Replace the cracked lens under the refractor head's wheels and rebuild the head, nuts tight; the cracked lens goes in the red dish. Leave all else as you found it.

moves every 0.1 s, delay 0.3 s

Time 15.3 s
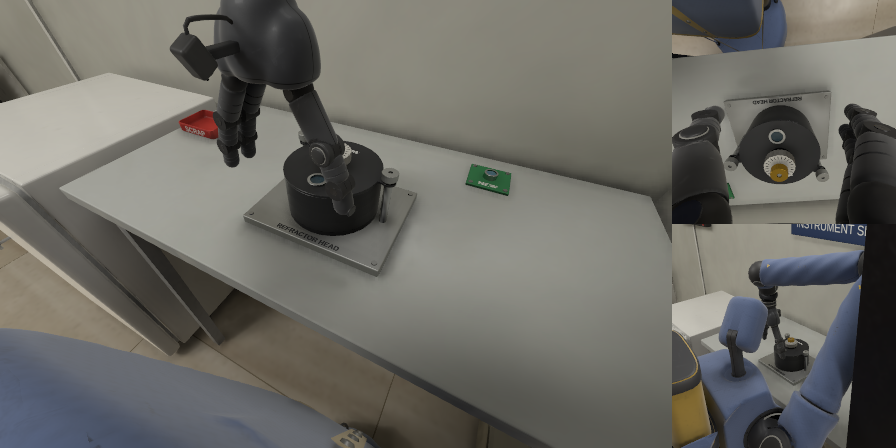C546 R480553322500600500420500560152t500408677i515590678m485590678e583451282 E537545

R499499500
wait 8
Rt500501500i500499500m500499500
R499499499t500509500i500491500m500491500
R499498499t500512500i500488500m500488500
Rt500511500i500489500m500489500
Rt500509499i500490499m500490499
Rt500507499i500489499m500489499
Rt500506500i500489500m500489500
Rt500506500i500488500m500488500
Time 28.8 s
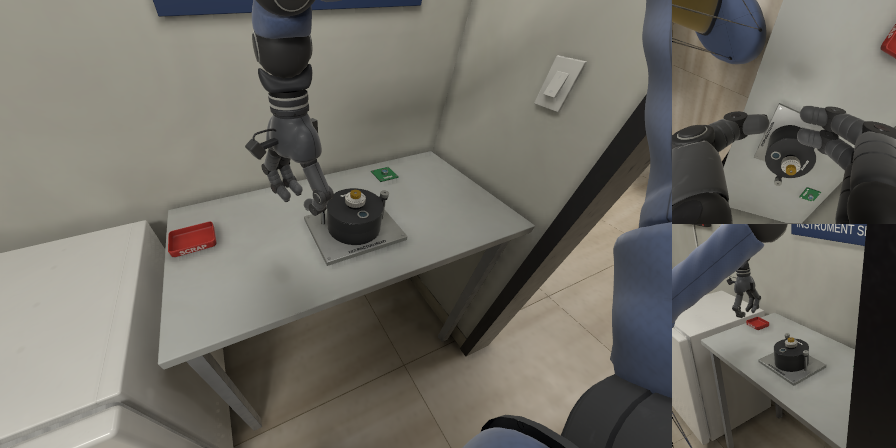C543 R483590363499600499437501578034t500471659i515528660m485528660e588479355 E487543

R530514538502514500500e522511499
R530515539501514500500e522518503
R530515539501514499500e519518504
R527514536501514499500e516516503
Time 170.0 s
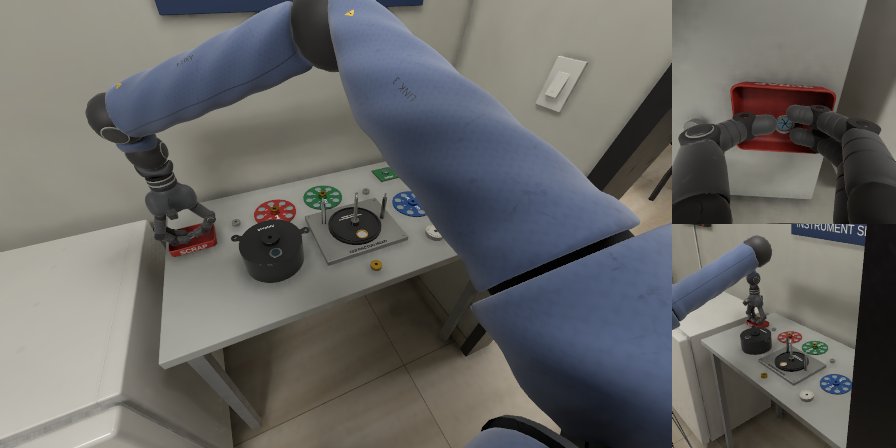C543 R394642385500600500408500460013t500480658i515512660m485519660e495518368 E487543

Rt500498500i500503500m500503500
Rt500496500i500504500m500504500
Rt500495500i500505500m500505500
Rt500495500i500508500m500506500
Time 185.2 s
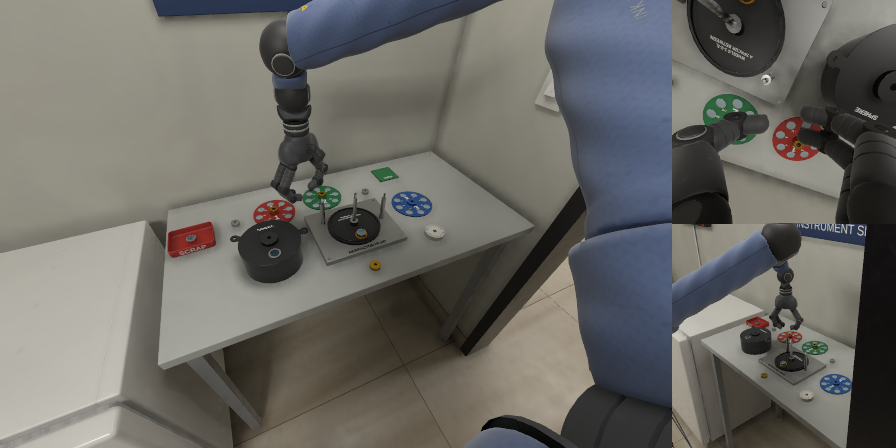C543 R469620406501600499430500428035t500471658i515528660m485528660e564496371 E487543

R463528515501493501500
R471522512501494501500
R481516508502496501500
R490508504
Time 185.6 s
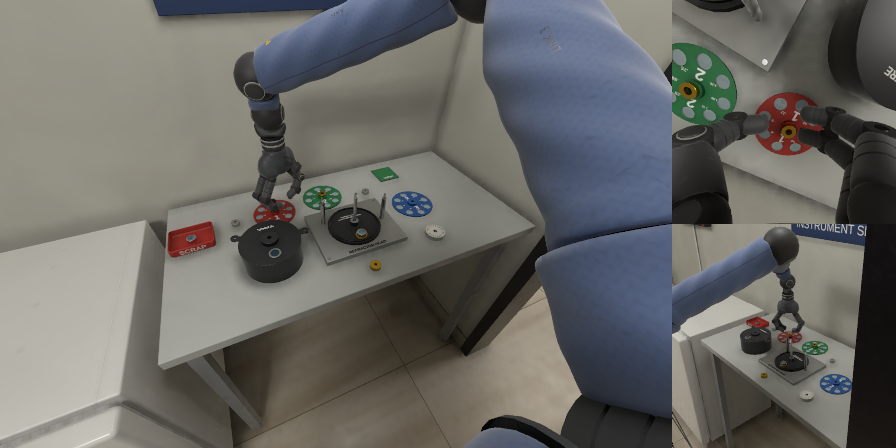C543 R452633414501600499438499421035t500471658i515528660m485528660e546505376 E487543

R496502501
R498500499500500500500
hold
hold
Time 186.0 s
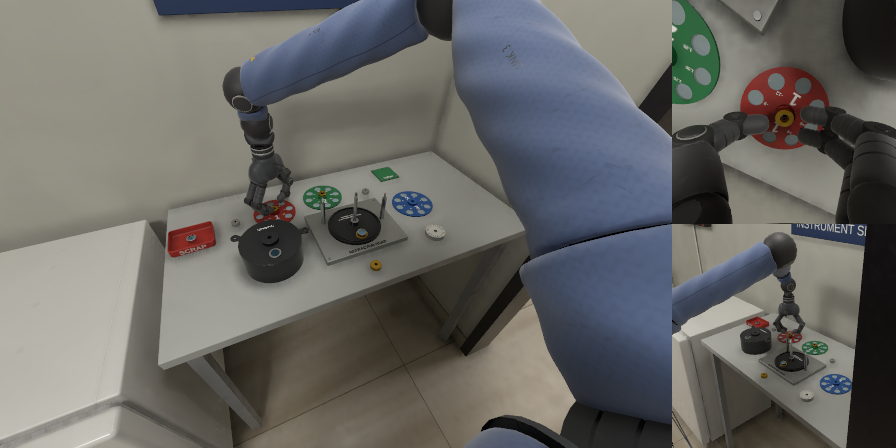C543 R447637416500600500441500419035t500471658i515528660m485528660e540508377 E487543

hold
R500506499
R499513498t500502500i500498500m500498499
R499515498t500500501i500500501m500500499
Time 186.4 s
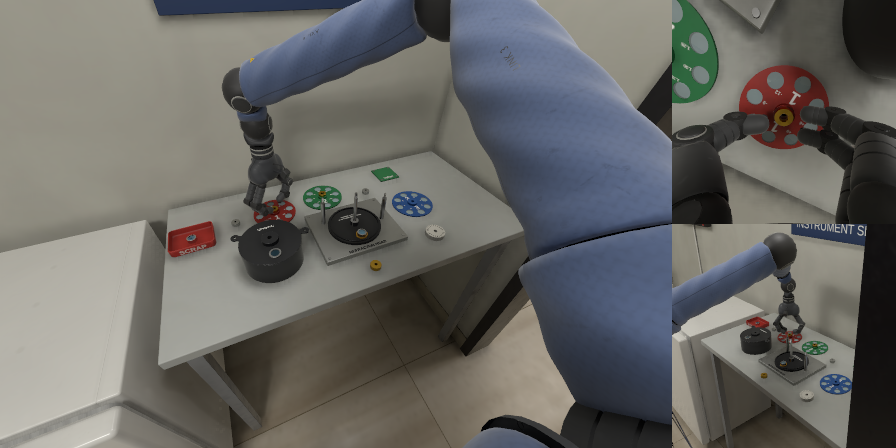C543 R447638416500600500441500419035t500471658i515528660m485528660e540508377 E487543

R498512498t500502499i500498499m500498499
R499507498t500500501i500499500m500500501
Ri500499500m500500501
Ri500501501
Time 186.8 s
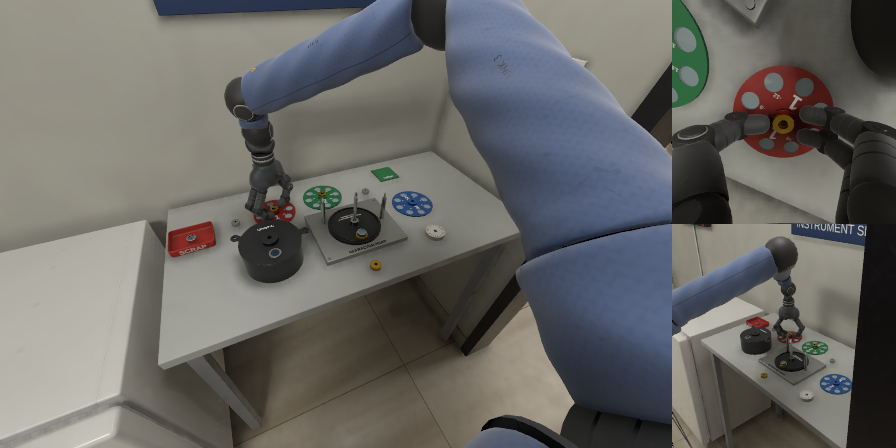C543 R447644416500600499441500419033t500471658i515527660m485527659e539513378 E487543

Ri500497501m500497501
Rt500499500i500495500m500496500
Rm500495500
Ri500495500m500495500
Ri500496500
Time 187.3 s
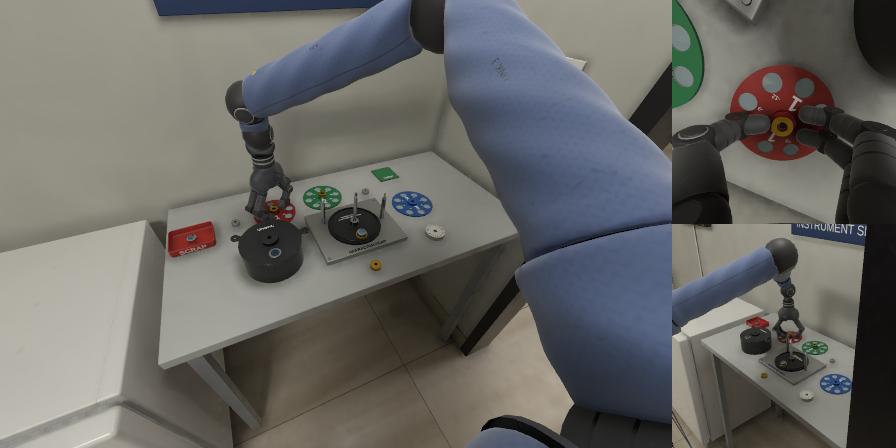C543 R447644416500600500441500419031t500472659i515525660m485526660e539513378 E487543

Ri500496501m500501501
Ri500496501
Ri500496501
Ri500495500
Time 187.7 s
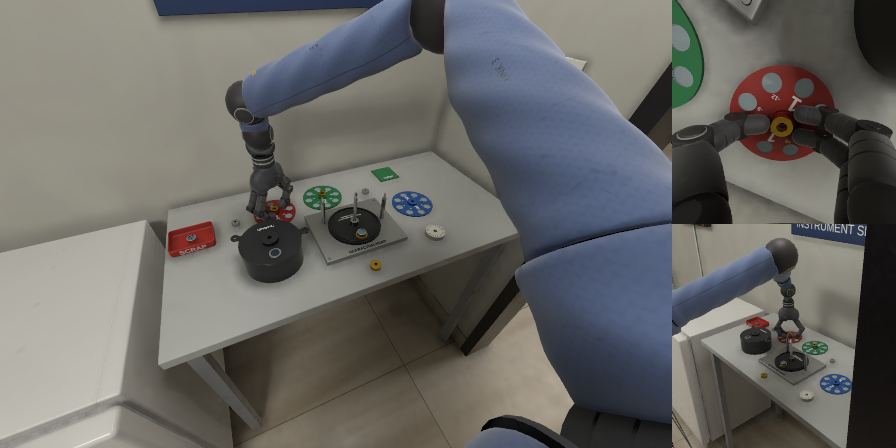C543 R447644416500600500441500419026t500471658i515519660m485520659e539513378 E487543

Rt500503500i500500501m500500501
Rt500509497i500496498m500495498
Rt500516494i500491495m500490496
Rt500520491i500486492m500486493
